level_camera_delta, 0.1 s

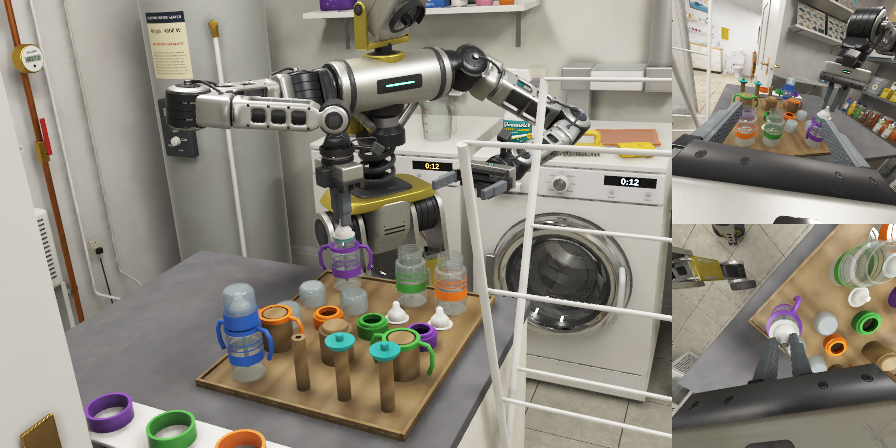R -25 493 1326, 0 100 0, 52 0 -85, 17. L 222 460 1361, -71 0 -71, -71 0 71, 110. Base. Camera 655, -3 36 93, 100 8 0

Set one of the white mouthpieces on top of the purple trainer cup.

R500500500501500500515 B500500500
